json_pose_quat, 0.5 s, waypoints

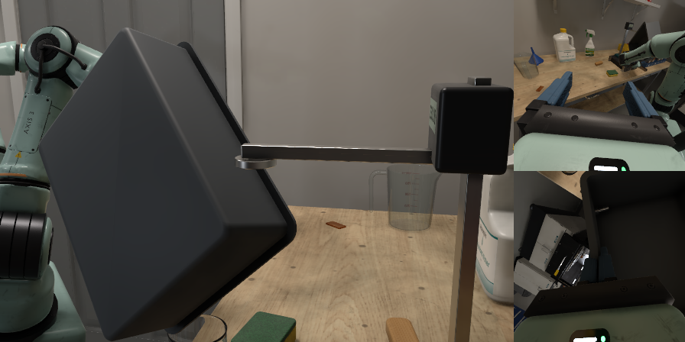R 45 -463 201, -67 -72 -20, 42 -59 69, 7. L 273 94 352, 20 -96 -19, -98 -19 -3, 94. Camera -93 -1034 401, 49 84 -21, 86 -51 -1
{"right": {"position": [0.045, -0.463, 0.201], "rotation": [0.452, 0.775, 0.016, -0.441], "gripper": 0.007}, "left": {"position": [0.273, 0.094, 0.352], "rotation": [0.395, 0.590, -0.497, 0.499], "gripper": 0.094}}

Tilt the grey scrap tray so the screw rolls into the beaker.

{"right": {"position": [0.056, -0.458, 0.200], "rotation": [0.470, 0.734, 0.033, -0.489], "gripper": 0.000}, "left": {"position": [0.273, 0.094, 0.353]}}
